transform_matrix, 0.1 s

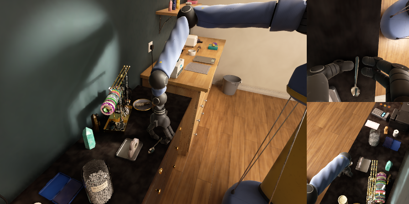R 697 -376 804, -2 14 -99, -61 78 12, 19, tips 0 -22 158, 15 20 160, -15 20 160. Camera 1010 261 1540, -32 -77 -56, -93 37 3
matrix: -0.790 -0.613 -0.016 0.697 -0.609 0.781 0.140 -0.376 -0.073 0.120 -0.990 0.804; gripper: 0.019; thumb: 0.000 -0.022 0.158; index: 0.015 0.020 0.160; middle: -0.015 0.020 0.160

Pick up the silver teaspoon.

matrix: -0.790 -0.613 -0.017 0.696 -0.609 0.781 0.141 -0.376 -0.073 0.122 -0.990 0.804; gripper: 0.018; thumb: 0.000 -0.020 0.159; index: 0.015 0.018 0.160; middle: -0.015 0.018 0.160
